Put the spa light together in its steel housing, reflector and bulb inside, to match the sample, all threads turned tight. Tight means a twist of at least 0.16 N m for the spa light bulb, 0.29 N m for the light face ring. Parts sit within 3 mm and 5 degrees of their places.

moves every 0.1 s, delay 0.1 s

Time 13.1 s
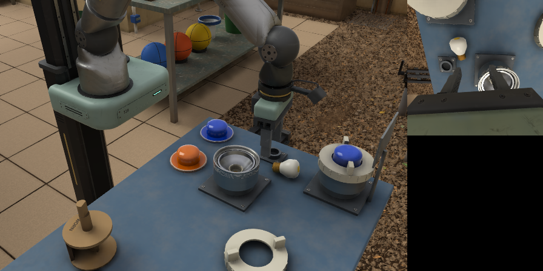C534 R543632423503600499454500411056e479528469

R524516506499498498500
R512510503
hold
hold
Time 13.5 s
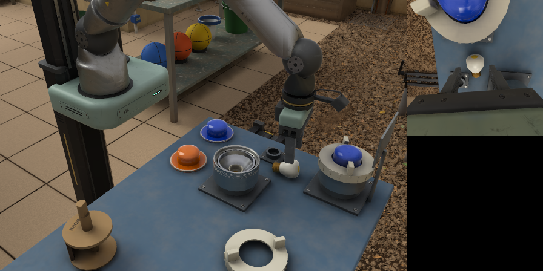C534 R552637426504600498456500410056e484532469

hold
hold
R500508500
R500517499
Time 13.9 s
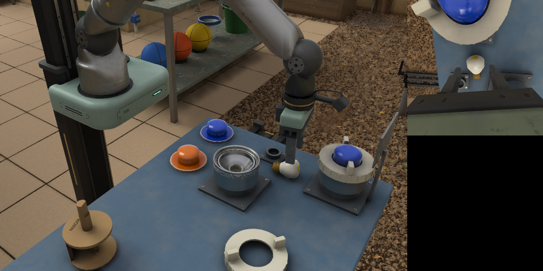C534 R552638426505600498456500410056e484533468

R500523499
R500524500
R500520500
R500514500
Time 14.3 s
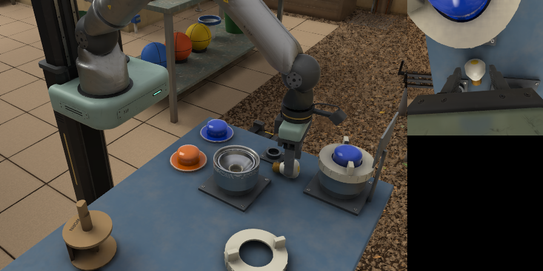C534 R552646426505600498456500410056e486536467

hold
R500501500
R500500500500500500497
hold
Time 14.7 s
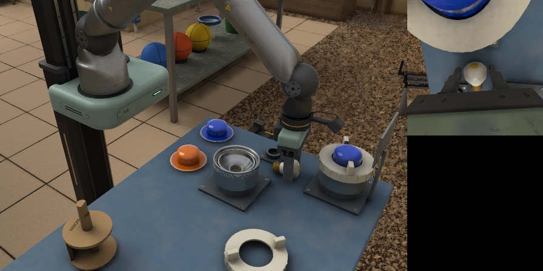C534 R552650426505600498456500410056e488538466

R500500500500500500497
hold
R500500500500500500497
hold
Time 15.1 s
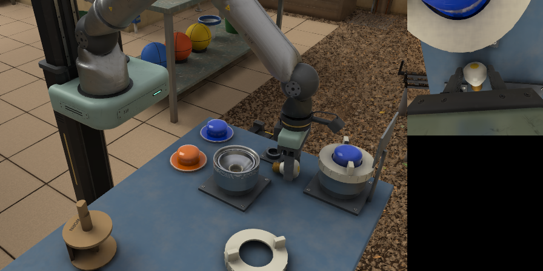C534 R552650426505600498456500410049e488538466

R500500500500500500497
hold
R500500500500500500497
hold
R500500500500500500497
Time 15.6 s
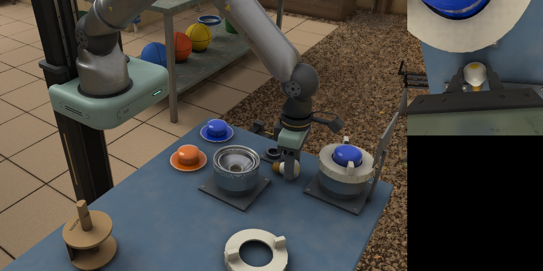C534 R552650426505600498456500410043e488538466

hold
R500500500500500500497
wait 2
R500492500500492500500
R500485500500482500500
R500487501500469500500
R500494503500457500500
